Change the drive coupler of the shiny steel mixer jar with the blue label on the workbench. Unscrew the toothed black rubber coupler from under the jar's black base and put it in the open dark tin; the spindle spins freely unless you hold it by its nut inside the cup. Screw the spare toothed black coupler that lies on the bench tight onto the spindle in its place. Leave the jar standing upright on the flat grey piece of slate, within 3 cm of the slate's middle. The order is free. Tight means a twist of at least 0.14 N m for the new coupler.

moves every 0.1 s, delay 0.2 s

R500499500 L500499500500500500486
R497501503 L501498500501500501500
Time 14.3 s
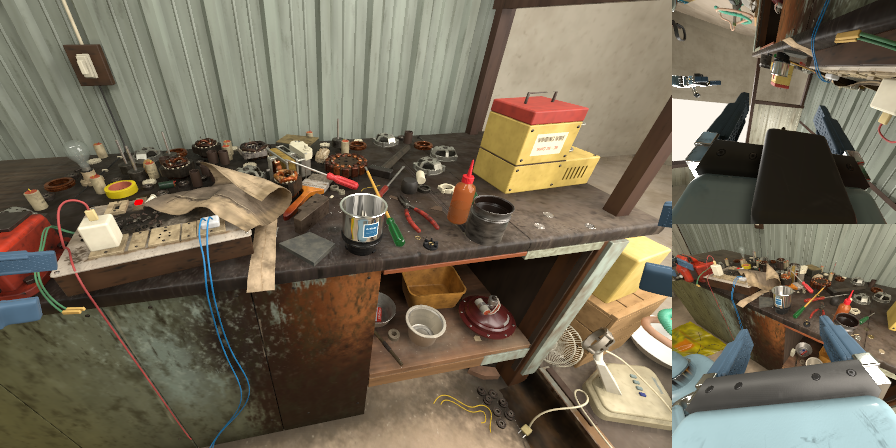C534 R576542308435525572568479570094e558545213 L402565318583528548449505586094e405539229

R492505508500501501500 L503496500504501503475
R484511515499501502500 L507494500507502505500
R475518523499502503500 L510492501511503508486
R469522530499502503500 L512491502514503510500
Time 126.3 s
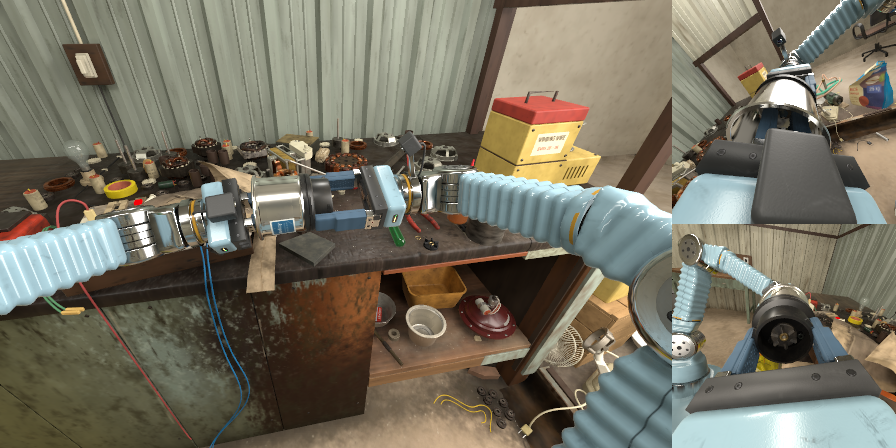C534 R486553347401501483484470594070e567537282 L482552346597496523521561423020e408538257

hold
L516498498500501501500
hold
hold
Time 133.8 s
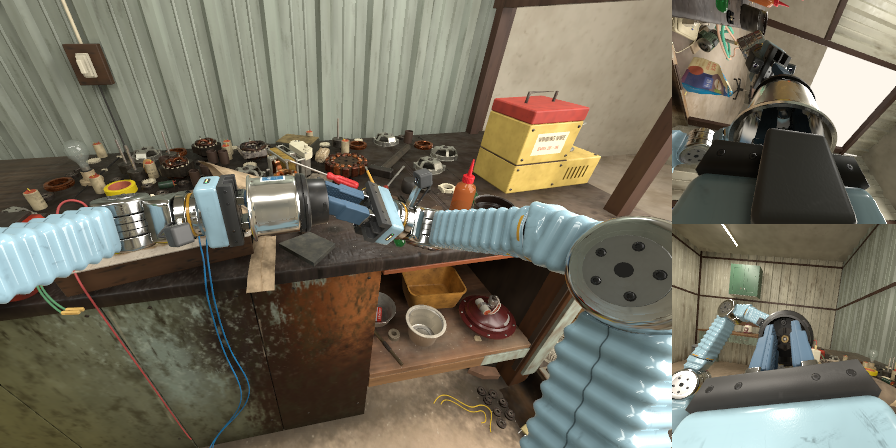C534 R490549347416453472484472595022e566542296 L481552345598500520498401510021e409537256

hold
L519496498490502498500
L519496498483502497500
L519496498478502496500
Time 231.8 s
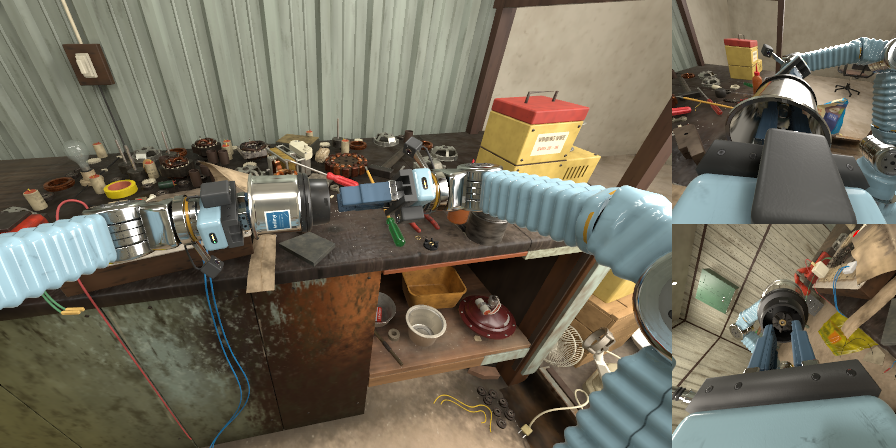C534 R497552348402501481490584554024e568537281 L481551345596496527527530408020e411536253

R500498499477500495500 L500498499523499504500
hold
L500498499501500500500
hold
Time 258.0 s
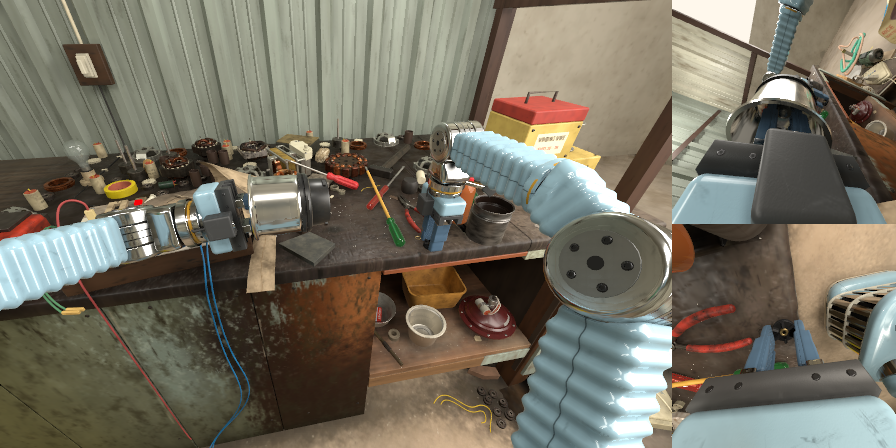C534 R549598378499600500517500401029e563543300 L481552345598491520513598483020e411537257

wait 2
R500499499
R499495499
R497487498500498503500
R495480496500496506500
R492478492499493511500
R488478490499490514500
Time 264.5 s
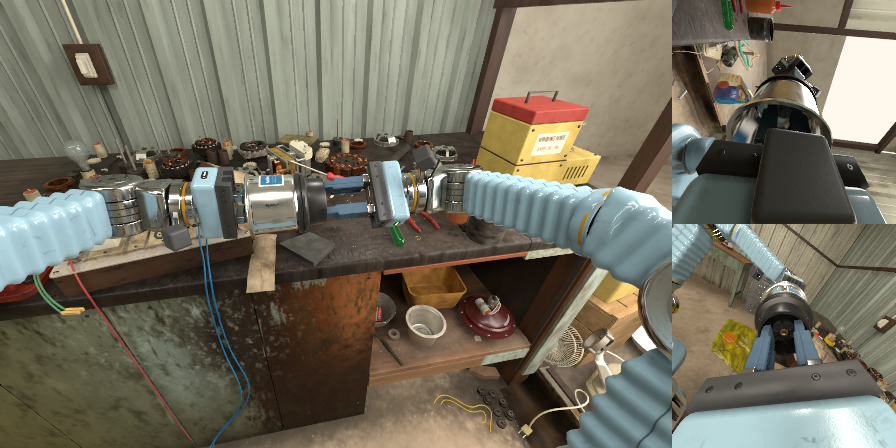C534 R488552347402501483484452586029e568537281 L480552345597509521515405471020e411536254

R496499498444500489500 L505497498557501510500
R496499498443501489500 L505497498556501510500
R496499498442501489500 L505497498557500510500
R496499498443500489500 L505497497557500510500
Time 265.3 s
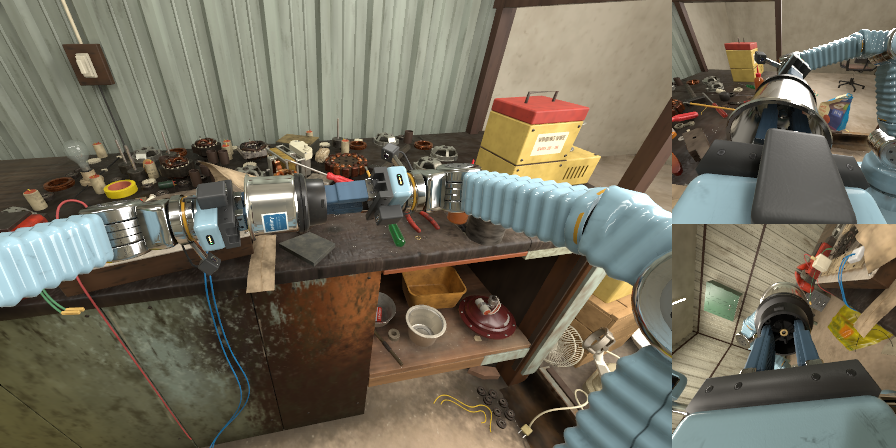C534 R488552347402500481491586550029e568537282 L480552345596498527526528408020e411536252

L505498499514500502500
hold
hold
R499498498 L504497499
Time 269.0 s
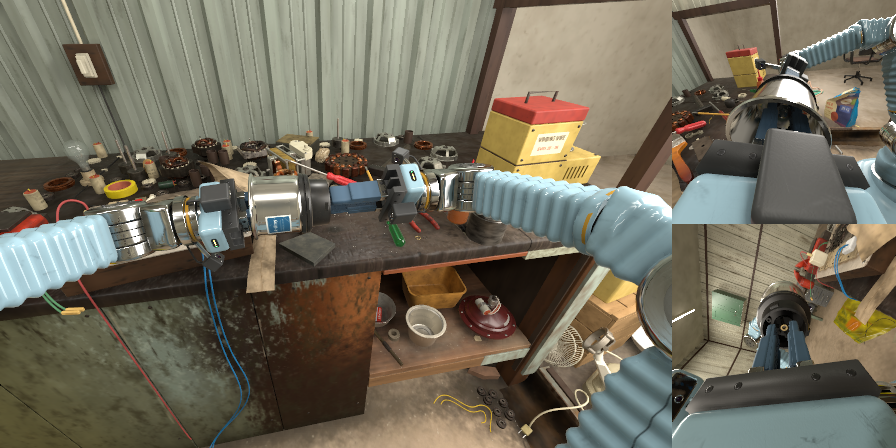C534 R493552347402501481490581557017e569537281 L481552345596499527527518405020e411536252

R500499499556500511500 L500498500445500489500
R500498499556500510500 L500498499444500489500
R500498499557500510500 L500499499444500489500
R500498499557500511500 L499499499444500489500
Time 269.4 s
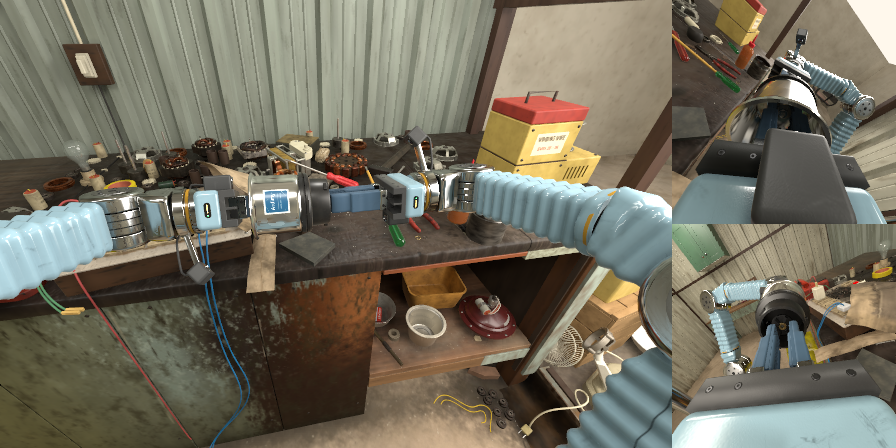C534 R493552347402501482482503598017e569537281 L481552345597507524523434428020e411536253

R500499499556500511500 L500499499445500489500
R500499499556500510500 L500498499444500489500
R500498499555500510500 L500498499445500489500
R500498499556500510500 L500498499445500489500
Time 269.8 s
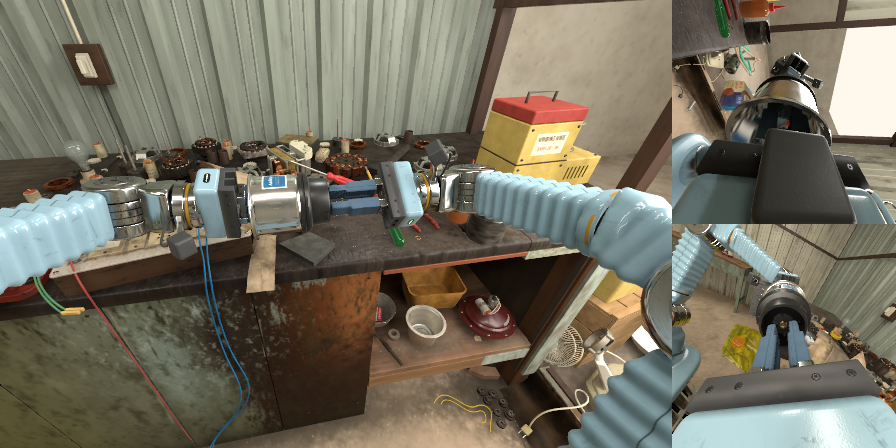C534 R493552347401500483487436576017e569537280 L481552345598509519512401489020e411536255

R500498499556500510500 L500499499444501489500
R500499499556500510500 L500499499444501489500
R500499499556500510500 L500499499444500490500
R500498499557500510500e504502503 L500498498444500490500
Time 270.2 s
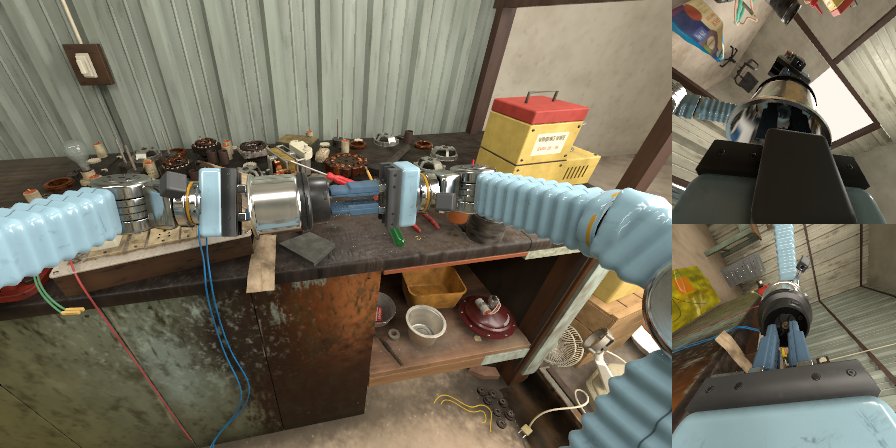C534 R493552347401500483501400498017e569537280 L481552345599506510497429571020e410538261

R500498499557500510500 L500498498444500489500
R501499499555500510500 L501498498445500489500
R499499498556500510500 L501498498444500490500
R500498499556500510500 L500497498445500490500
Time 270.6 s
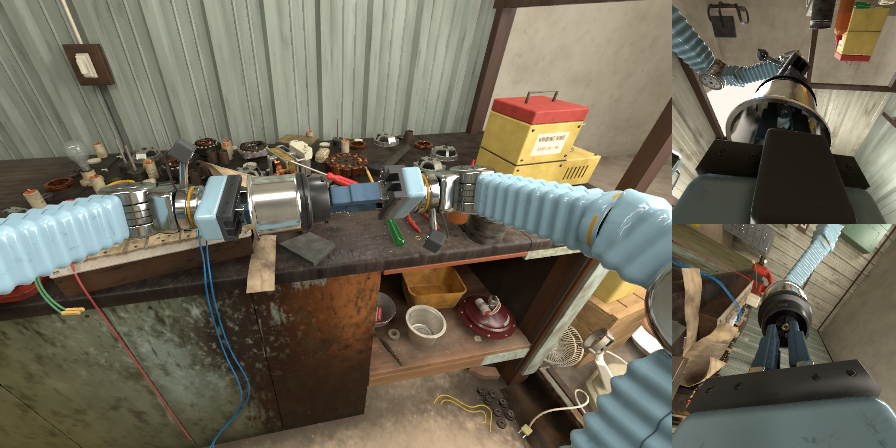C534 R493552347401499483513434426017e570538281 L481552345600499508492504600020e410538262

R500498499556500510500 L500497499444500490500
R500499499556500510500 L500498499445500490500
R500499499556500510500 L500498499445500489500
R500498499556500510500 L499497499444500489500
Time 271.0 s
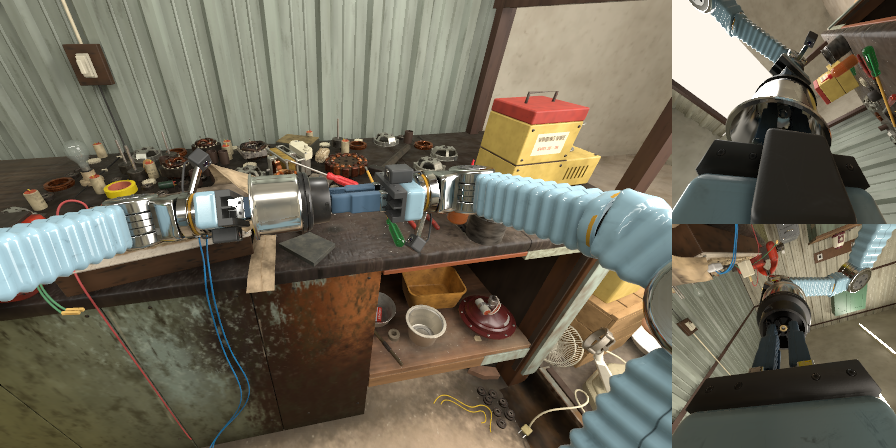C534 R493552347402499482518509402017e570538281 L481552345599493512497574567020e410538261

R500498499555500510500 L499497499445500490500
R499499499553500510500 L500498499448500491500
R496499498534500507500 L500498499467500494500
R492499497 L500498499
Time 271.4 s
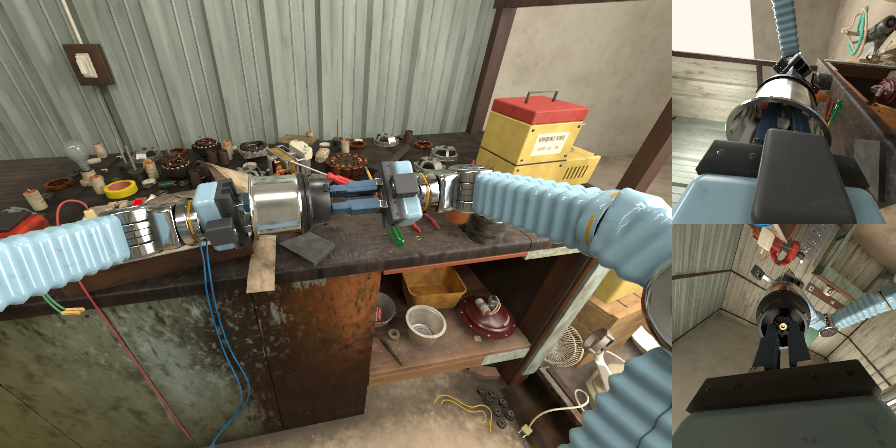C534 R493552347402500482511578438017e570538281 L481552345598491519511599494020e411537257

R490498497502500500500 L500498499498500499500
R491498497
R491498497
R490498496 L503498498500501500500
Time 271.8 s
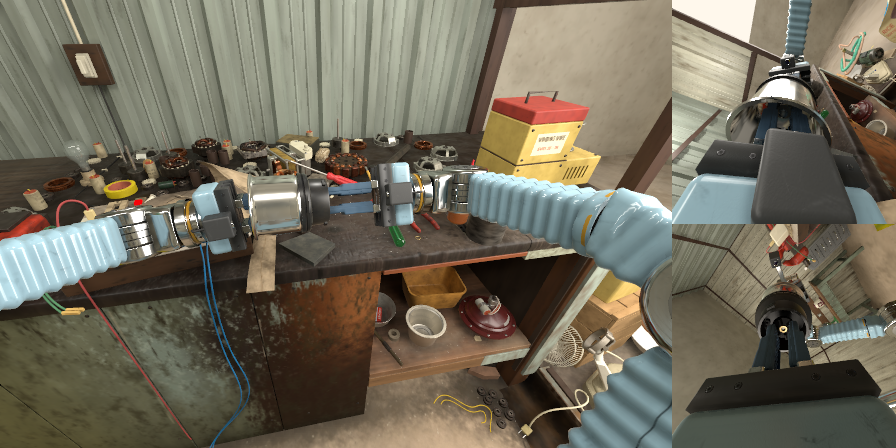C534 R490552347402500482509585448017e570538282 L481552345597491520513598483020e411537257

R491498496
hold
hold
R493498497478500496500 L507498499523500504500
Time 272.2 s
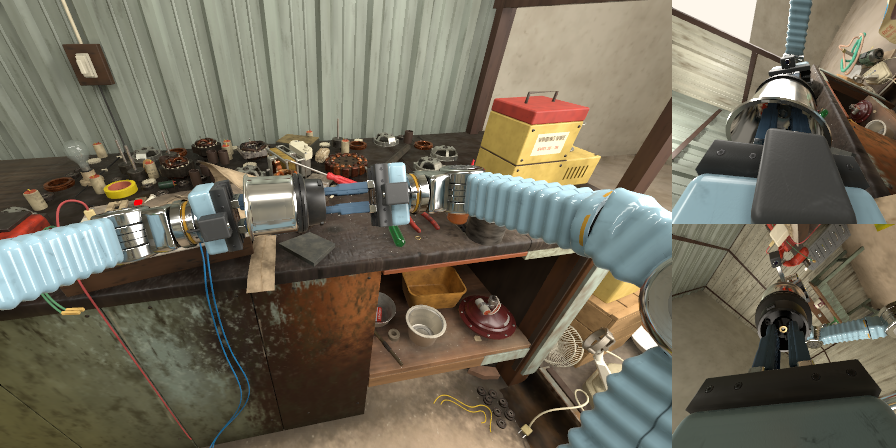C534 R489552347402500482509584447017e570538282 L480552345598491520513598483020e411537256

R493498497456500492500 L507498499545500508500
R494499497445499490500 L507498499555501510500
R494499496443499490500 L507498499557501510500
R494499497444500490500 L507498499557500510500
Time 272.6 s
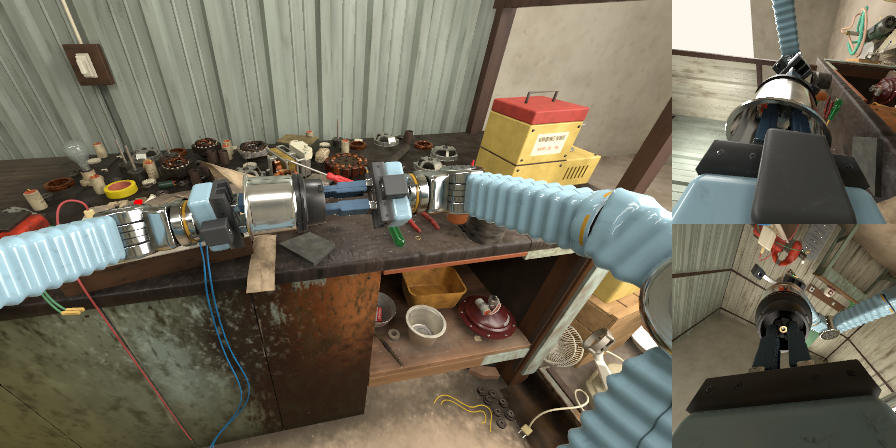C534 R489552347402499482515548414017e569538282 L480552345598491515504595531020e410537259

R494498497444500489500 L507497499557500509500
R494498496443499489500 L507497499558500509500
R493499496442499490500 L507497499558500510500
R493499496442500490500 L506497499558500510500
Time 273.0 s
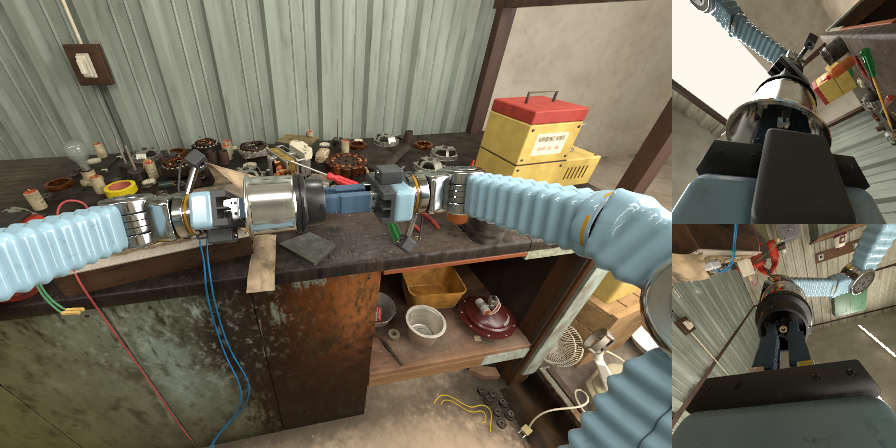C534 R489552347401499483517470406017e569538281 L480552345600496509494544590020e410538262

R494499496443500489500 L506496500557500509500
R494499497443499489500 L507496500557500509500
R494499497444499489500 L507496500557500509500
R494499496444499489500 L506496500557500509500
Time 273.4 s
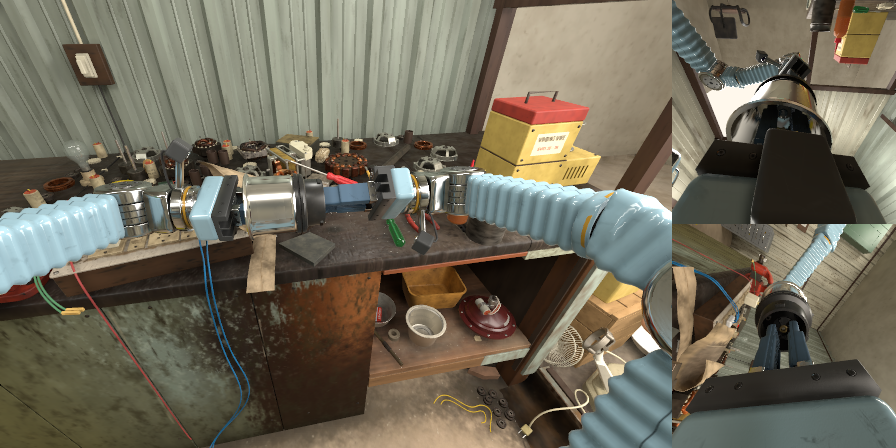C534 R489552347401499484508410458017e569537281 L480552345600504509493464593020e410538261

R494500496443500489500 L506496499558500509500
R494500496443500489500 L506496499557500510500
R494500496443500489500 L506496499557500510500
R494499497443499489500 L506496499557500510500
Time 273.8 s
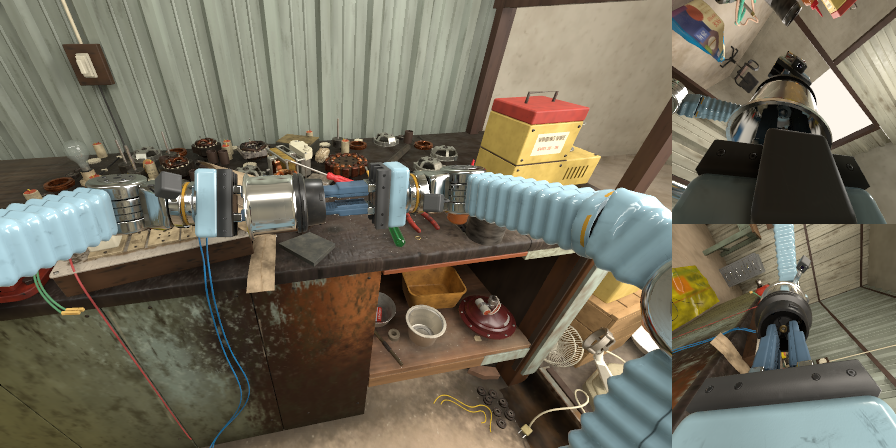C534 R489552347401500484496404526017e569537281 L480552345599509513501412548020e410538259

R494499497444499490500 L506496499557501510500
R494499497444500489500 L507497499557501510500
R495499496443500489500 L507497499558501510500
R494499496443500489500 L507497498557500510500
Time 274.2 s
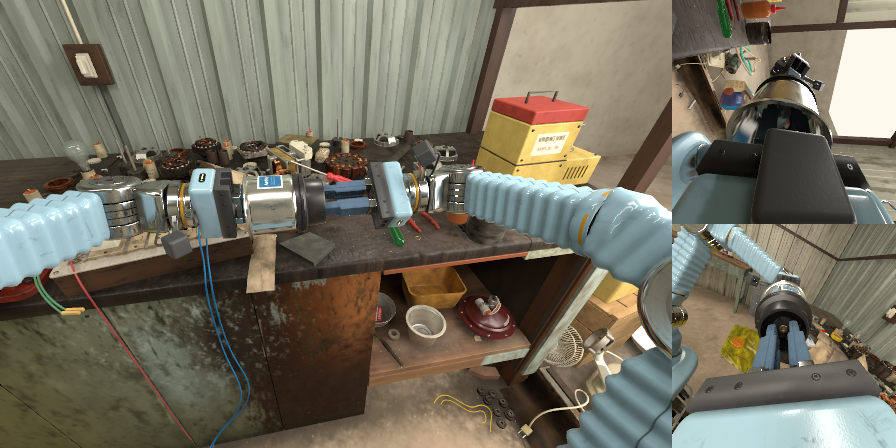C534 R489552347402500483484462591017e569537281 L480552345597509522517409461020e411536254

R494499497443500489500 L506497498557500511500
R494498497444500489500 L506497498557500511500
R494498497444500489500 L506498498556501511500
R494498497443500490500 L507498498557501511500
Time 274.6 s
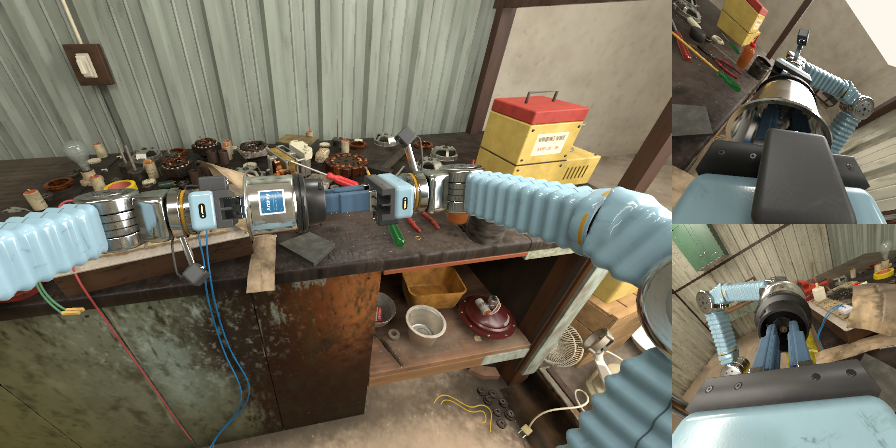C534 R489552347402501482484541590017e568537281 L480551345596503527527468409020e411536251

R495498497443500490500 L507498498557501511500
R495498497444500489500 L507498498557500511500
R494498497447500490500 L506498498553500510500
R494499497465500494500 L506498498534501506500
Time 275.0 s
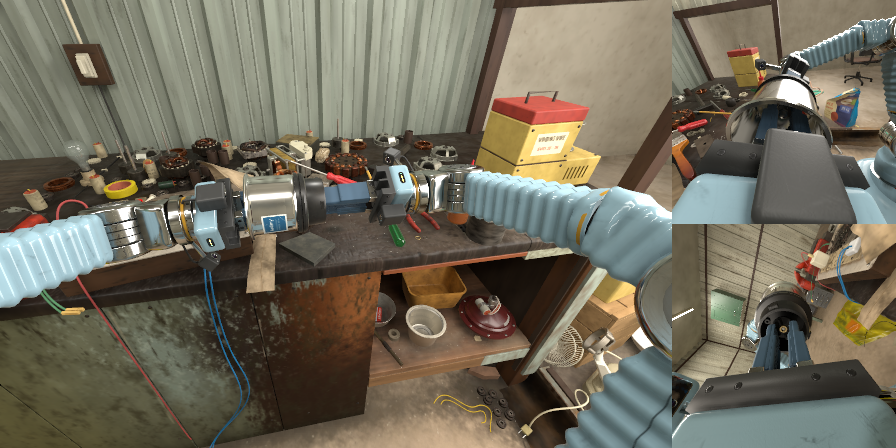C534 R489552347402500482494595532017e568537281 L480551345596496527525547415020e411536252

L506498498514501503500
R495498497497499499500
hold
hold
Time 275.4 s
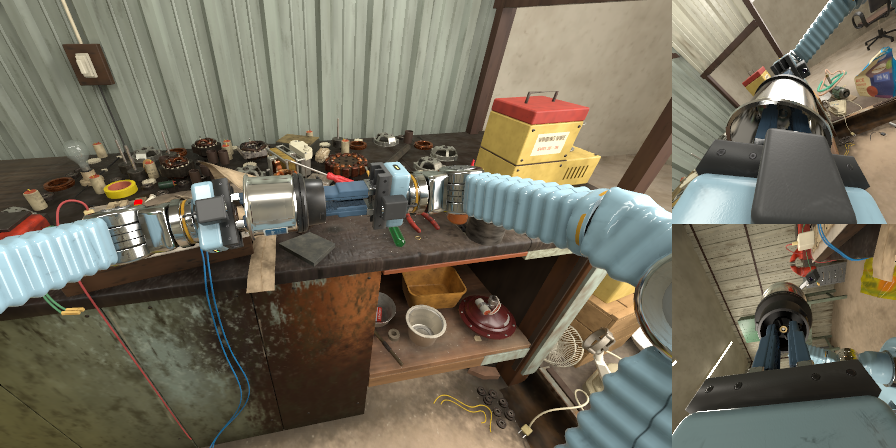C534 R489552347402500482499600502017e568537282 L480551345597494525522571433020e410536253

hold
R500499498
R505499499
R508499500
R509498501503501500507 L502498499498500499500
